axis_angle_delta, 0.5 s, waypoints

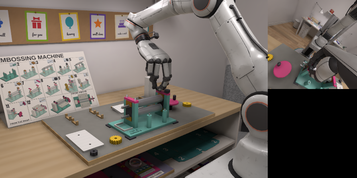R 545 -76 156, -3 0 -100, -100 3 3, 12, tips 15 50 176, 35 81 178, 9 86 178, -15 61 80, -31 59 72. Base. Camera -160 634 415, 75 -61 -27, -63 -78 2

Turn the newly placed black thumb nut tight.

position: 0.0 0.1 0.0; rotation: 0.83 -0.54 -0.13 0.1; gripper: 2.3; thumb: 0.0 -0.6 0.0; index: 0.1 0.6 0.0; middle: 0.0 0.6 0.0; ring: 0.0 0.0 0.0; little: 0.1 0.0 0.0
base: 0.0 0.0 0.0
